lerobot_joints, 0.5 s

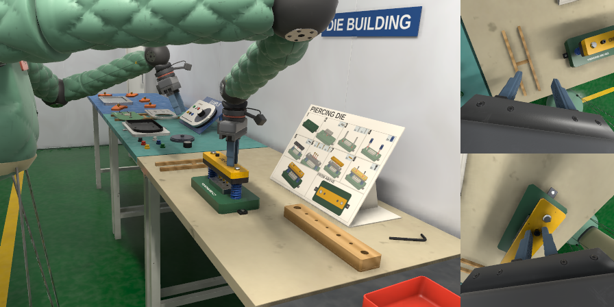R joints 100 35 -116 114 -91 68 125, 679 -76 992, 0 1 -100, -74 -68 0, 20. L joints 36 59 -32 128 -113 88 19, 660 296 1082, 34 -22 -91, -55 -83 0, 60. Torso joints 776. Base. Camera 141 -1060 1315, 46 85 -26, 88 -46 4
{"right_j1.pos": 99.7, "right_j2.pos": 34.8, "right_j3.pos": -115.5, "right_j4.pos": 113.7, "right_j5.pos": -91.0, "right_j6.pos": 68.1, "right_j7.pos": 124.8, "right_grip.pos": 19, "left_j1.pos": 36.3, "left_j2.pos": 59.0, "left_j3.pos": -32.2, "left_j4.pos": 128.5, "left_j5.pos": -113.3, "left_j6.pos": 88.4, "left_j7.pos": 18.6, "left_grip.pos": 54, "t1.pos": 776.4, "forward.pos": 0.0, "left.pos": 0.0, "turn_left.pos": 0.0}

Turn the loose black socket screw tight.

{"right_j1.pos": 105.8, "right_j2.pos": 39.1, "right_j3.pos": -117.0, "right_j4.pos": 120.2, "right_j5.pos": -94.1, "right_j6.pos": 71.5, "right_j7.pos": 114.9, "right_grip.pos": 31, "left_j1.pos": 36.4, "left_j2.pos": 59.0, "left_j3.pos": -32.2, "left_j4.pos": 128.5, "left_j5.pos": -113.2, "left_j6.pos": 88.5, "left_j7.pos": 18.6, "left_grip.pos": 54, "t1.pos": 775.4, "forward.pos": 0.1, "left.pos": 0.0, "turn_left.pos": 0.0}
